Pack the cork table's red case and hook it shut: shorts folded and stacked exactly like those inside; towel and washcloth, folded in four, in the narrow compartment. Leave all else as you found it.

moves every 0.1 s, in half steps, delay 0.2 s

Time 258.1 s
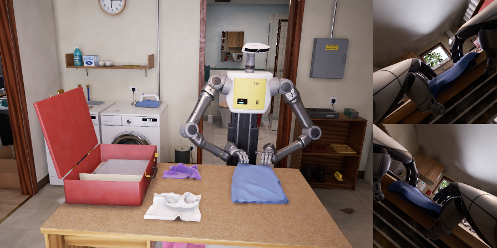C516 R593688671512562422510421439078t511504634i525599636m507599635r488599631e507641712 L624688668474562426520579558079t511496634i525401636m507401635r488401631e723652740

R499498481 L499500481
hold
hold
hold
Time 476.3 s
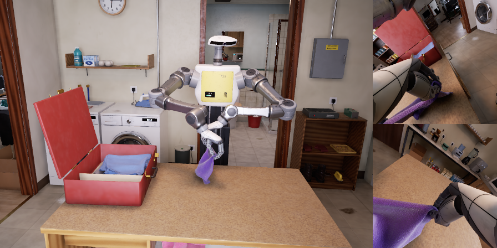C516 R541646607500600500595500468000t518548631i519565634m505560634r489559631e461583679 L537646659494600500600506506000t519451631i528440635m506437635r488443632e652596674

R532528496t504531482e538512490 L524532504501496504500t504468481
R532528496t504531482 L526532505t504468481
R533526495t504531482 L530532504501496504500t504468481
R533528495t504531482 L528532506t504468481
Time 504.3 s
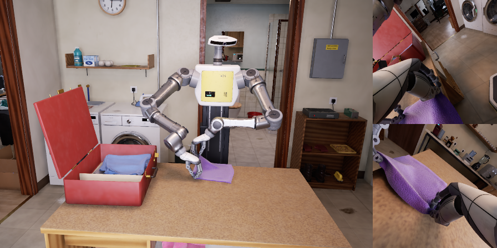C516 R513681625505600499598495483000t518548631i526563635m506563634r489560632e444600697 L522669673500600500600500494000t518454633i526441635m507438636r489445632e634612677

Rt504531482i498476490r500499500 Lt505463478
Rt504531482 Lt505463478
Rt504531481i498475489m501490495 Lt505463478
Rt504532482i490479491m501488495r500498500 Lt505463478
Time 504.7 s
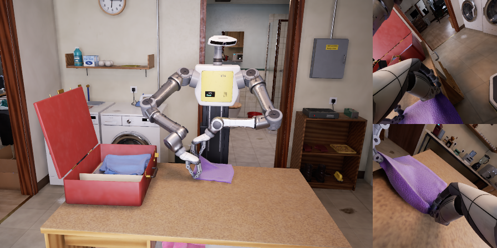C516 R513681624505600499598494483000t519549631i531561635m505562634r489559632e444600696 L522669673500600500600500494000t518454633i526441635m507438636r489445632e634612677

Rt504532481i490481491 Lt505463478
Rt504533481 Lt505463478
Rt504533481i489481491m499487494 Lt505463478
Rt504533481 Lt505463478
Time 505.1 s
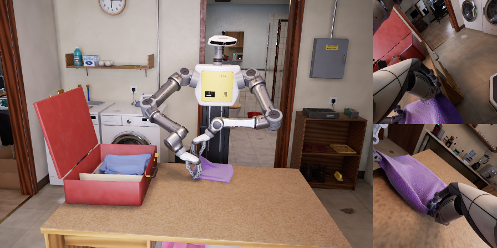C516 R513681624505600499598495483000t519549631i532560635m507563635r489557632e444600696 L522669673500600500600500494000t518454633i526441635m507438636r489445632e634612677

Rt504533481 Lt505463478
R501502504t504533481 L502498501t505463478
R503494505501500502500t504533480m499486494 L503496503t505463478
R505486504t504533480i489480490r500499500 L503494503t505463478
R508480502501500502500t504533480 L503492505t505463478
R508476500t504533480i489480491 L505492505t505463478
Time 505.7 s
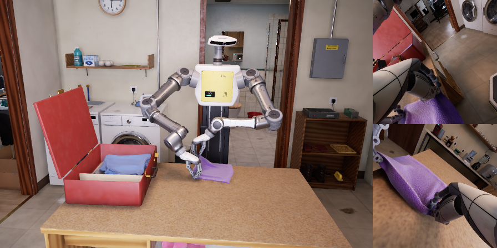C516 R513681625505600499598495483000t519550632i532560635m506563635r489557632e444600696 L522669673500600500600500494000t518454633i526441635m507438636r489445632e634612677

R508474500t504533480 L505494505t505463478
R508474500499500502500t504532480i492477489 L505494504t505463478
R511472499t504533480i499473487 L507490504t505463478
R515470500501500502500t504533480 L512484503t505463478
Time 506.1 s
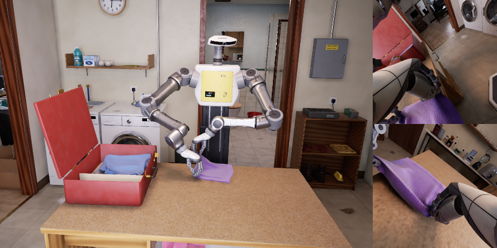C516 R515676624504600500598496483000t519550632i521564636m505561634r489556632e443597695 L523668674500600500600500494000t518454633i526441635m507438636r489445632e635612677

R516468500t504533480i494474488 L515478504t505463478
R521466500t504533480 L518474503t505463478
R525464501499500502500t504533480 L522472504t505463478
R527462501t504533480 L522470504t505463478
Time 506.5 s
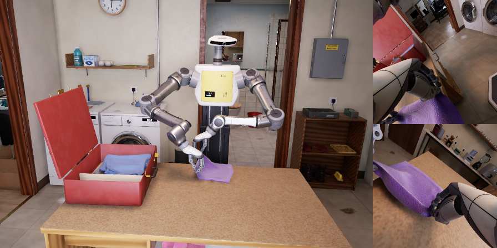C516 R517671624502600500599498483000t519550632i526563636m505561635r489556632e443595694 L524665674500600500600500494000t518454633i526441635m507438636r489445632e637610676

R527460501t504533480 L522470504t505463478
R525462501t504533480e509478484 L522470502t505463478
R525462501499500502500t504533480 L522470504t505463478
R525462501t504533480 L522470504500498500500t505463478
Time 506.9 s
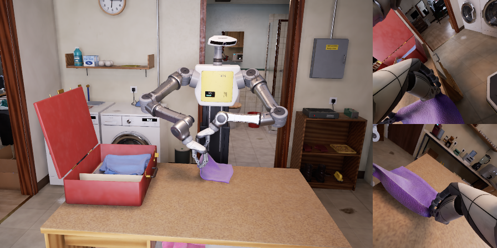C516 R522663624501600500599499483000t519550632i526563636m505561635r489556632e444590691 L529659675500600500600500494000t518454633i526441635m507438636r489445632e642606675

R527462501t504533480 L522470504t505463478
R527462501t504533480 L522468502t505463478
R525462501501498502500t504533480 L522468502t505463478
R525462501t504533480 L522470504500500500500t505463478
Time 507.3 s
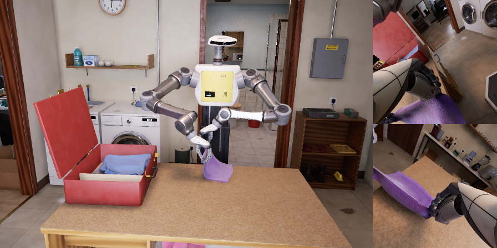C516 R527656623501600500599499483000t519550632i526563636m505561635r489556632e445586689 L533653675500600500600500495000t518454633i526441635m507438636r489445632e647602675

R527462501t504533480 L524472504t505463478
R528466504t504533480 L526470503t505463478
R529466502500502500500t504533480 L527470501t505463478
R531468502t504533480 L529470502500498500500t505463478
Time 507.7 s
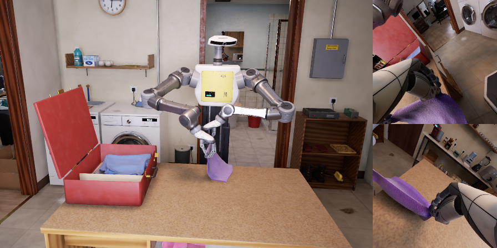C516 R532648623499600501599501484000t519550632i526563636m505561635r489556632e447583686 L538647675500600500600500495000t518454633i526441635m507438636r489445632e652598675

R531470500t504533480 L531470502t505463478
R533470501t504533480 L531470502t505463478
R531470500t504533480 L531470502t505463478
R531470502t504533480 L531472502t505463478
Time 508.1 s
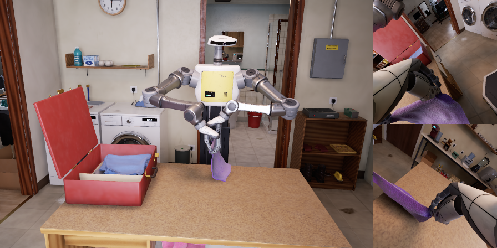C516 R539642623499600501598501483000t519550632i526563636m505561635r489556632e451580683 L544641675499600500600501496000t518454633i526441635m507438636r489445632e658593675

R531470502t504533480 L531470502t505463478
R532470503500502500500t504533480 L529470502t505463478
R531470500t504533480e523480484 L529470502500498500500t505463478
R531470500t504533480 L529472502t505463478
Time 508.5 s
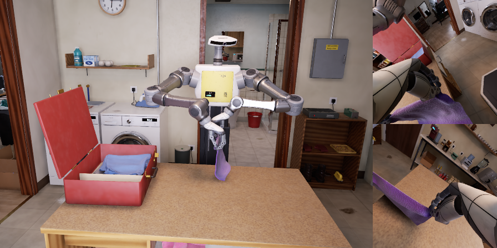C516 R544637623499600501598501483000t519550632i526563636m505561635r489556632e453578682 L550636675499600500600501496000t518454633i526441635m507438636r489445632e662588676

R529472500t504533480 L529470502t505463478
R527470501t504533480 L527470501t505463478
R523470500t504533480 L525472501501500498500t505463478
R522470502t504533480 L520472501t505463478
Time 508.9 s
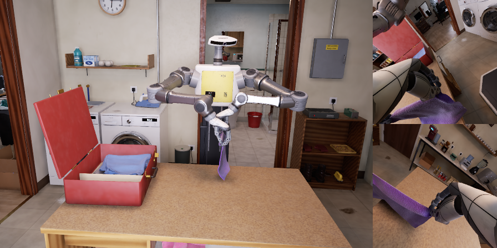C516 R551631622499600501598501482000t519550632i526563636m505561635r489556632e458574678 L556629675499600500600501497000t518454633i527441635m507438636r489445632e670581679

R520472501t504533480 L518472501t505463478
R520472503t504533480 L518472501t505463478
R518472501t504533480 L518472503t505463478
R514478502t504533480 L514478502t505463478
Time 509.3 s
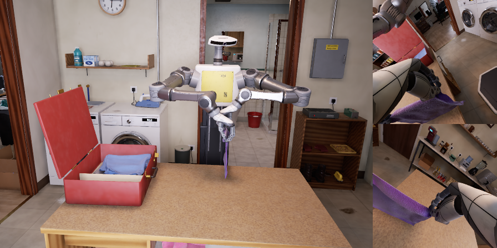C516 R556625622499600501598501482000t519550632i526563636m505561635r489556632e461571676 L561624675500600500600500497000t518454633i527441635m507438636r489445632e674575680

Rt504533480 Lt505463478
Rt504533480 Lt505463478
Rt504533480 Lt505463478
Rt504533480 Lt505463478
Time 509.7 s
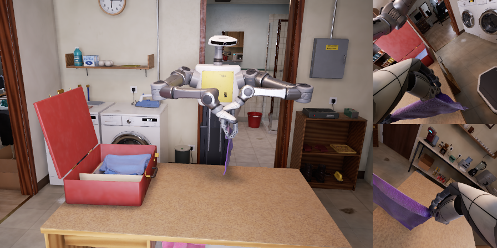C516 R559622622499600501598501482000t519550632i526563636m505561635r489556632e463570676 L564620675500600500600500497000t518454633i527441635m507438636r489445632e676572681

Rt504533480 Lt505463478
Rt504533480 Lt505463478
R497498503t504533480 L497500503t505463478
R495498503t504533480 Lt505463478
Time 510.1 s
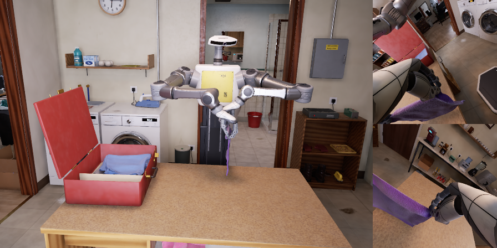C516 R558622622499600501598501482000t519550632i526563636m505561635r489556632e463570676 L563620674500600500600500497000t518454633i527441635m507438636r489445632e676572681

Rt504533480 Lt505463478
Rt504533480 Lt505463478
Rt504533480 Lt505463478
Rt504533480 Lt505463478
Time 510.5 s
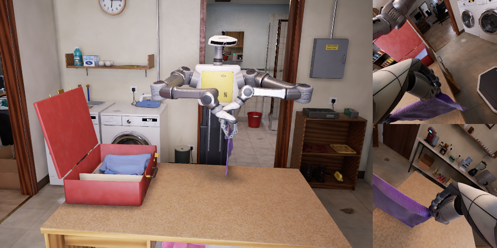C516 R558622622499600501598501482000t519550632i526563636m505561635r489556632e462570676 L563621674500600500600500497000t518454633i527441635m507438636r489445632e675572681

Rt504533480 Lt505463478
Rt504533480 Lt505463478
Rt504533480 Lt505463478
Rt504533480 Lt505463478
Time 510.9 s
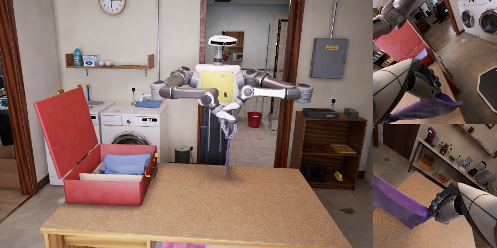C516 R558622622499600501598501482000t519550632i526563636m505561635r489556632e462570676 L563621675500600500600500497000t518454633i527441635m507438636r489445632e675572681

Rt504533480 Lt505463478
Rt504533480 Lt505463478
Rt504533480 Lt505463478
Rt504533480 Lt505463478
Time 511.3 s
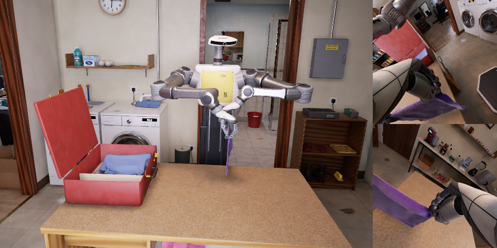C516 R558622622499600501598501482000t519550632i526563636m505561635r489556632e462570676 L563621674500600500600500497000t518454633i527441635m507438636r489445632e675572681

Rt504533480 Lt505463478
Rt504533480 Lt505463478
Rt504533480 Lt505463478
Rt504533480 Lt505463478
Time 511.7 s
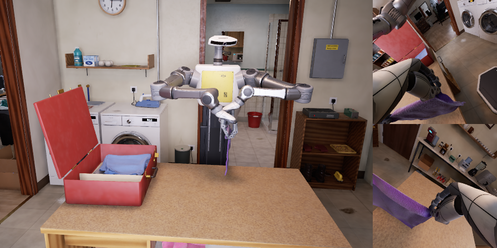C516 R558622622499600501598501482000t519550632i526563636m505561635r489556632e462570676 L563621674500600500600500497000t518454633i527441635m507438636r489445632e675572681

Rt504533480 Lt505463478
Rt504533480 Lt505463478
Rt504533480 Lt505463478
Rt504533480 Lt505463478
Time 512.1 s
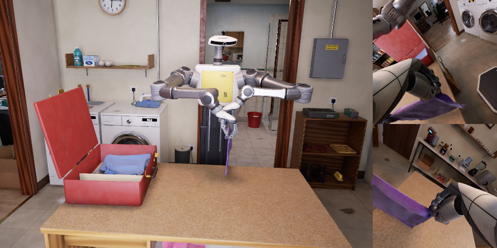C516 R558622622499600501598501482000t519550632i526563636m505561635r489556632e462570676 L563621674500600500600500497000t518454633i527441635m507438636r489445632e675572681

Rt504533480 Lt505463478
Rt504533480 Lt505463478
Rt504533480 Lt505463478
Rt504533480 Lt505463478
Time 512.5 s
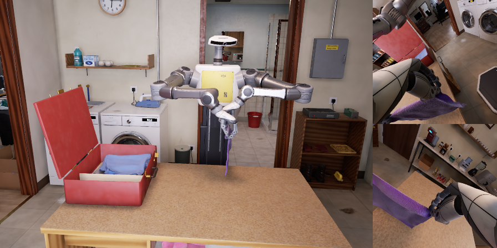C516 R558622622499600501598501482000t519550632i526563636m505561635r489556632e462570676 L563621674500600500600500497000t518454633i527441635m507438636r489445632e675572681

Rt504533480 Lt505463478
Rt504533480 Lt505463478
Rt504533480 Lt505463478
Rt504533480 Lt505463478
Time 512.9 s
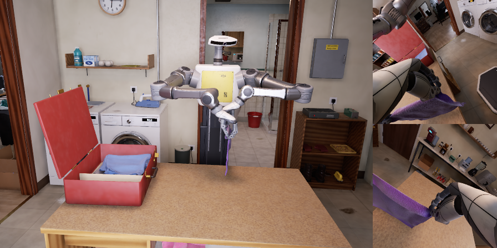C516 R558622622499600501598501482000t519550632i526563636m505561635r489556632e462570676 L563621674500600500600500497000t518454633i527441635m507438636r489445632e675572681

Rt504533480 Lt505463478
Rt504533480 Lt505463478
Rt504533480 Lt505463478
Rt504533480 Lt505463478
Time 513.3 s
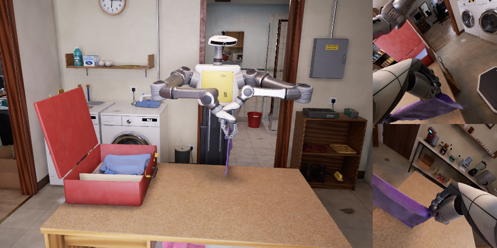C516 R558622622499600501598501482000t519550632i526563636m505561635r489556632e462570676 L563621674500600500600500497000t518454633i527441635m507438636r489445632e675572681

Rt504533480 Lt505463478
Rt504533480 Lt505463478
Rt504533480 Lt505463478
Rt504533480 Lt505463478
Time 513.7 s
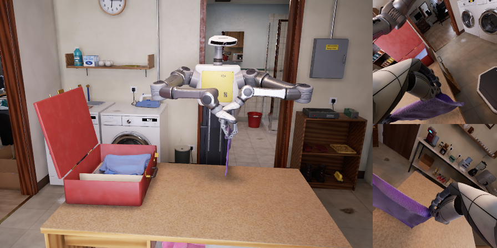C516 R558622622499600501598501482000t519550632i526563636m505561635r489556632e462570676 L563621674500600500600500497000t518454633i527441635m507438636r489445632e675572681

Rt504533480 Lt505463478
Rt504533480 Lt505463478
Rt504533480 Lt505463478
Rt504533480 Lt505463478
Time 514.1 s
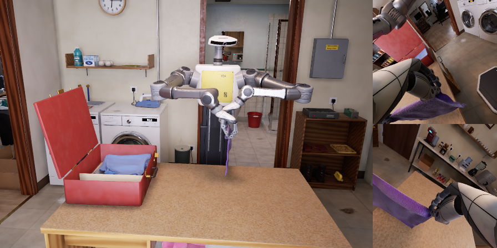C516 R558622622499600501598501482000t519550632i526563636m505561635r489556632e462570676 L563621674500600500600500497000t518454633i527441635m507438636r489445632e675572681

Rt504533480 Lt505463478
Rt504533480 L497498503t505463478
R493500502t504533480 L493502502t505463478
R490500499498500499500t504533480 L492504500t505463478
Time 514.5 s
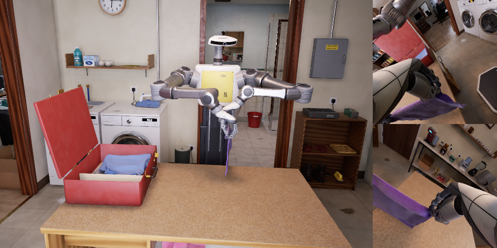C516 R558622622499600501598501482000t519550632i526563636m505561635r489556632e462570676 L563621675500600500600500497000t518454633i527441635m507438636r489445632e675572681

R488500499t504533480 L490506499t505463478
R490500499498498499500t504533480 L488506499t505463478
R489502501t504533480 L488506499t505463478
R485502500t504533480 L487506501t505463478
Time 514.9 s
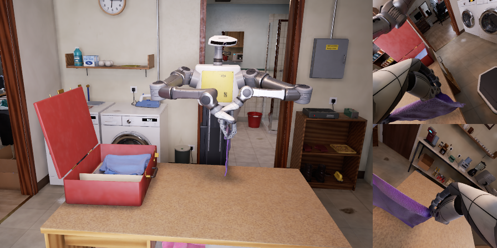C516 R556622621500600500598500482000t519550632i526563636m505561635r489556632e461570676 L561622674500600500600500497000t518454633i527441635m507438636r489445632e674574680

R483504502t504533480 L483506502t505463478
R481504503t504533480 L481506503t505463478
R480506505t504533480 L478506504t505463478
R478506504t504533480 L478506504t505463478
